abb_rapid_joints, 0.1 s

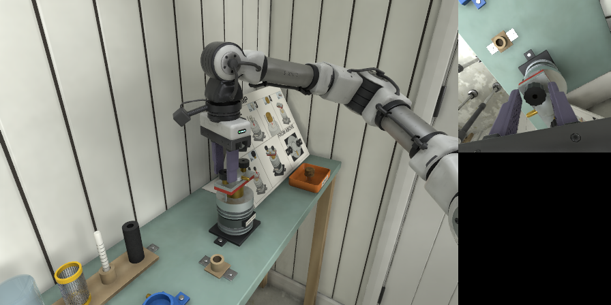R joints 39 105 -72 108 -70 102 -10, 661 135 174, 0 0 -100, 99 -11 0, 38. Torso joints 525. Camera 276 469 445, 68 -61 -41, -67 -74 -2
MoveAbsJ [39.1,105.1,-71.7,107.8,-69.7,101.9,-10.2], vmax, fine, tool0;
g_MoveTo 37.7;
Set_torso [524.8];

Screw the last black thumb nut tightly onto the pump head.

MoveAbsJ [39.1,105.5,-71.9,107.8,-69.7,101.6,-38.3], vmax, fine, tool0;
